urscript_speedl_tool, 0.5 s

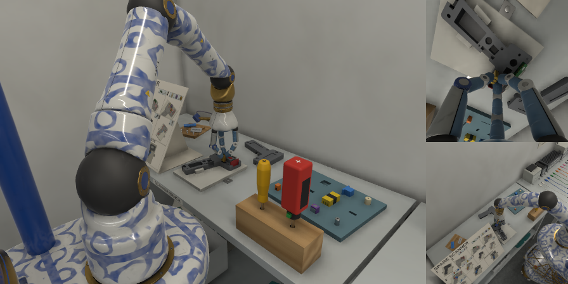R 15 440 875, -1 100 0, 75 1 66, 6, tips 0 -14 147, 7 5 146, -7 5 147. Base. Camera 1303, -2 42 91, 100 5 0

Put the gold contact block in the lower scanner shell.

speedl(in_tool([-0.002, 0.002, 0.008, 0.00, 0.00, -0.02]), a=5)
rq_move(255)
set_thumb([0.000, 0.000, 0.000])
set_index([0.000, 0.000, 0.000])
set_middle([0.000, 0.000, 0.000])
set_base([0.000, 0.000, 0.000])
